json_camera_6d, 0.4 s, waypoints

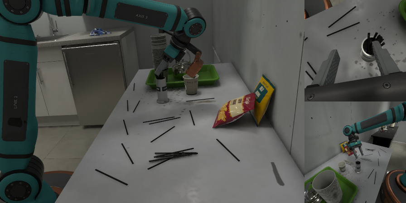R 35 -132 1023, -48 67 57, 36 -44 82, 56. Camera 431, -11 -92 -38
{"arm": {"position": [0.035, -0.132, 1.023], "rotation": [-0.802, -0.597, 0.024, 0.355, -0.444, 0.823], "gripper": 0.056}}

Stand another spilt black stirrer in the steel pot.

{"arm": {"position": [0.016, -0.087, 0.933], "rotation": [-0.946, -0.323, -0.023, 0.155, -0.517, 0.842], "gripper": 0.056}}
